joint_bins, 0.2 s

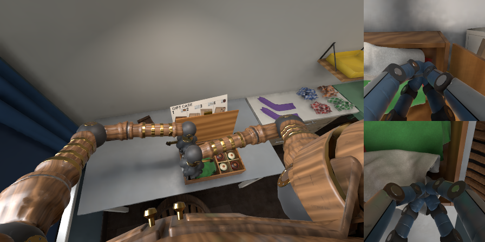R joints 53 59 -136 129 35 -81 -40, 332 -113 114, 3 0 -100, -70 72 -2, 4, tips 0 -11 180, 15 1 180, 0 13 181, -14 1 179. L joints 14 56 -108 99 51 -81 -42, 469 -115 114, 5 0 -100, 72 70 4, 3, tips 0 7 183, 11 -1 181, -1 -15 179, -9 -3 183. Torso joints 573. Base. Camera 107 -16 1006, 55 -11 -83, -19 -98 0

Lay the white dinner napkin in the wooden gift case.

130 130 126 128 127 130 128 0 128 128 128 128 128 128 128 128 128 128 128 128 125 127 129 125 128 128 128 0 128 128 128 128 128 128 128 128 128 128 128 128 128 128 128 128
